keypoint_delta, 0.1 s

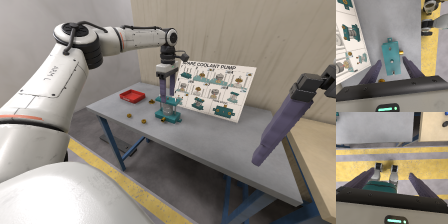R 204 164 66, 0 100 0, 78 0 -63, 128. L 0 270 531, 0 100 0, -48 0 -88, 78. Base. Camera 406, 0 57 82, 100 0 0

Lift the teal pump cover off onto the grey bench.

R500500500 L499513499515501530485499474 B500500500
